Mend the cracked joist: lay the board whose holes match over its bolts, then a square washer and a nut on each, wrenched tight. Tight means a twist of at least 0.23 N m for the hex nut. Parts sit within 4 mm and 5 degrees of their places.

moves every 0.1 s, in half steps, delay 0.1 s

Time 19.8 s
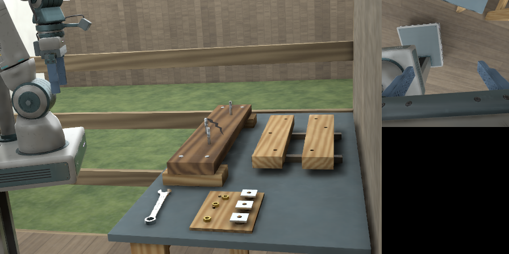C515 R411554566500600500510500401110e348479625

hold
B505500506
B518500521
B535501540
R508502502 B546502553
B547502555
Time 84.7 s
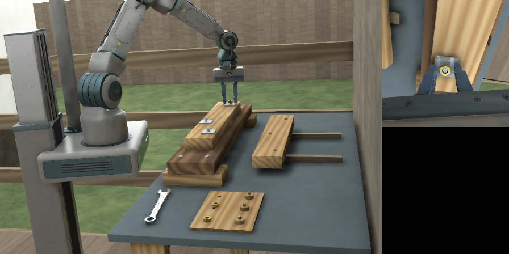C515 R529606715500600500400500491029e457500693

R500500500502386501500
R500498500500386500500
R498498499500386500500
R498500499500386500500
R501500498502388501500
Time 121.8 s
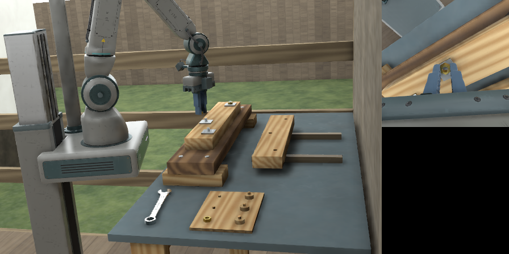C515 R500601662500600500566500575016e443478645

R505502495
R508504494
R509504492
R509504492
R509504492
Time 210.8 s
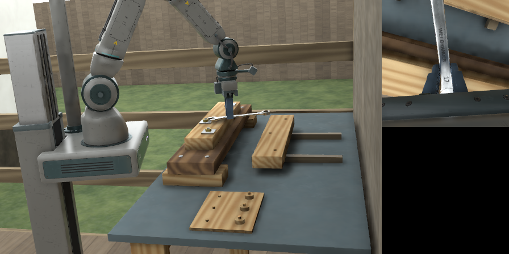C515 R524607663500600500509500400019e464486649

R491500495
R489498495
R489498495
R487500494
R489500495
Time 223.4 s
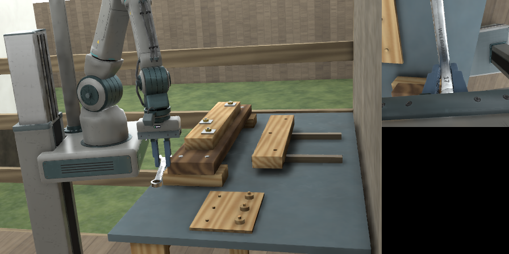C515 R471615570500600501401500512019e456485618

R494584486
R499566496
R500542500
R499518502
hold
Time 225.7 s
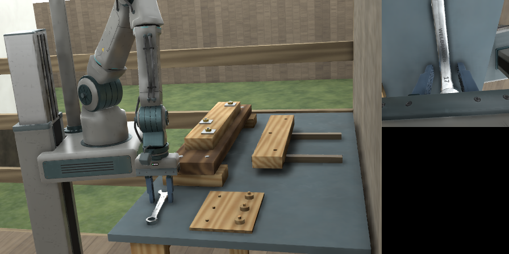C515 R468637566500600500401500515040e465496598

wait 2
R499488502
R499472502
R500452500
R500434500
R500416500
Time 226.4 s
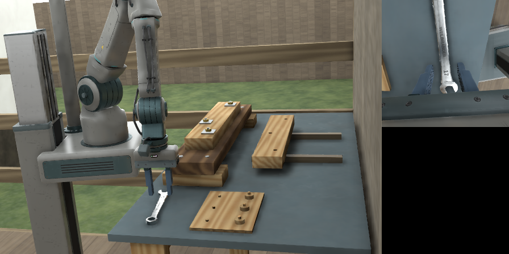C515 R468630566500600500401500515040e463493603

R500408500
R498412499
R499424498
R501446498
R501466498
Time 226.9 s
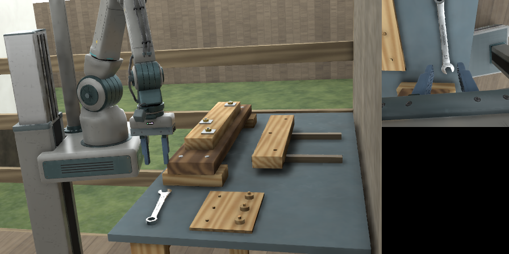C515 R468607566501600500401501516040e452483620

R500484500
R500494500
hold
hold
hold
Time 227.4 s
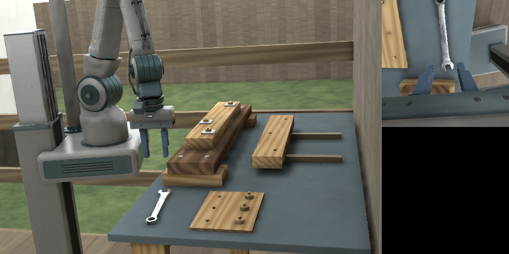C515 R468604566500600500401500516040e449481623

hold
hold
hold
hold
hold
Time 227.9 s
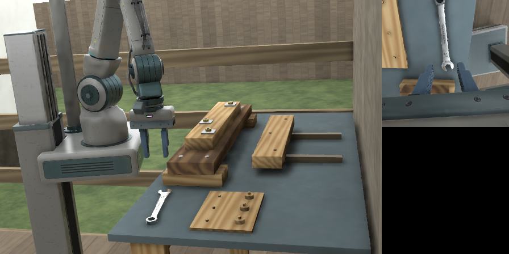C515 R468604566500600500401500516040e449481623

done
